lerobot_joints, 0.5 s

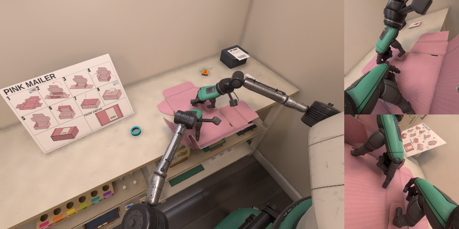R joints 62 43 -44 89 71 -59 -26, 639 -166 15, 18 1 -98, 60 79 12, 29, tips 17 17 106, 16 78 108, 6 44 74, -10 40 66, -21 39 60. L joints 75 21 -66 90 61 -62 17, 556 -77 12, -10 -13 -99, -69 72 -2, 75, tips 15 17 121, 15 -104 124, 6 -44 74, -10 -40 66, -21 -39 60. Torso joints 150. Base. Camera 226 261 678, 54 -33 -77, -57 -82 -5
{"right_j1.pos": 62.4, "right_j2.pos": 42.8, "right_j3.pos": -43.6, "right_j4.pos": 89.5, "right_j5.pos": 70.6, "right_j6.pos": -59.5, "right_j7.pos": -26.2, "right_grip.pos": 30, "right_thumb_x.pos": 17.1, "right_thumb_y.pos": 17.1, "right_thumb_z.pos": 106.5, "right_index_x.pos": 16.0, "right_index_y.pos": 77.6, "right_index_z.pos": 107.6, "right_middle_x.pos": 6.0, "right_middle_y.pos": 43.7, "right_middle_z.pos": 74.2, "right_ring_x.pos": -9.7, "right_ring_y.pos": 40.2, "right_ring_z.pos": 66.0, "right_little_x.pos": -21.3, "right_little_y.pos": 38.9, "right_little_z.pos": 59.6, "left_j1.pos": 75.2, "left_j2.pos": 21.4, "left_j3.pos": -66.1, "left_j4.pos": 90.1, "left_j5.pos": 61.2, "left_j6.pos": -61.7, "left_j7.pos": 17.1, "left_grip.pos": 78, "left_thumb_x.pos": 14.9, "left_thumb_y.pos": 16.5, "left_thumb_z.pos": 120.5, "left_index_x.pos": 15.2, "left_index_y.pos": -103.8, "left_index_z.pos": 124.0, "left_middle_x.pos": 6.0, "left_middle_y.pos": -43.8, "left_middle_z.pos": 74.0, "left_ring_x.pos": -9.7, "left_ring_y.pos": -40.2, "left_ring_z.pos": 66.2, "left_little_x.pos": -21.2, "left_little_y.pos": -39.0, "left_little_z.pos": 59.7, "t1.pos": 149.6, "forward.pos": 0.0, "left.pos": 0.0, "turn_left.pos": 0.0}

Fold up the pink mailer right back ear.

{"right_j1.pos": 63.5, "right_j2.pos": 45.6, "right_j3.pos": -41.2, "right_j4.pos": 90.4, "right_j5.pos": 73.9, "right_j6.pos": -62.3, "right_j7.pos": -27.6, "right_grip.pos": 30, "right_thumb_x.pos": 16.1, "right_thumb_y.pos": 16.1, "right_thumb_z.pos": 106.5, "right_index_x.pos": 15.4, "right_index_y.pos": 77.1, "right_index_z.pos": 107.6, "right_middle_x.pos": 6.0, "right_middle_y.pos": 43.7, "right_middle_z.pos": 74.3, "right_ring_x.pos": -9.7, "right_ring_y.pos": 40.2, "right_ring_z.pos": 66.1, "right_little_x.pos": -21.3, "right_little_y.pos": 38.9, "right_little_z.pos": 59.9, "left_j1.pos": 74.7, "left_j2.pos": 20.8, "left_j3.pos": -67.1, "left_j4.pos": 88.2, "left_j5.pos": 61.8, "left_j6.pos": -62.4, "left_j7.pos": 15.9, "left_grip.pos": 63, "left_thumb_x.pos": 11.1, "left_thumb_y.pos": 16.1, "left_thumb_z.pos": 120.4, "left_index_x.pos": 16.0, "left_index_y.pos": -90.9, "left_index_z.pos": 126.9, "left_middle_x.pos": 6.0, "left_middle_y.pos": -43.7, "left_middle_z.pos": 74.4, "left_ring_x.pos": -9.7, "left_ring_y.pos": -40.2, "left_ring_z.pos": 65.4, "left_little_x.pos": -20.9, "left_little_y.pos": -39.3, "left_little_z.pos": 59.6, "t1.pos": 148.7, "forward.pos": 0.1, "left.pos": 0.1, "turn_left.pos": 0.0}
